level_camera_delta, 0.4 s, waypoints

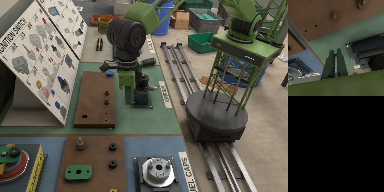R 4 515 644, 11 99 -9, 3 9 100, 8. Base. Camera 559, 6 59 80, 99 -11 0

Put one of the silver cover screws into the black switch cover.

R513435521488585457492 B500500500
